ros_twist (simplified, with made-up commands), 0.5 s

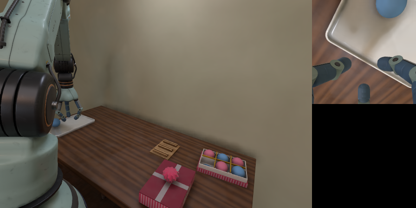R 279 390 80, 0 0 -100, 99 13 0, 41, tips 0 -28 147, 25 15 147, -25 14 147. Base. Camera -124 -356 435, 80 50 -33, 55 -83 7

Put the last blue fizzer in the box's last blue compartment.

twist: {linear: {x: -0.041, y: 0.170, z: -0.018}, angular: {x: 0.00, y: 0.01, z: 0.05}}
gripper: {position: 0.042}
thumb: {thumb_x: 0.000, thumb_y: 0.000, thumb_z: 0.000}
index: {index_x: 0.000, index_y: 0.000, index_z: 0.000}
middle: {middle_x: 0.000, middle_y: 0.000, middle_z: 0.000}
cmd_vel: {linear: {x: 0.000, y: 0.000}, angular: {z: 0.000}}
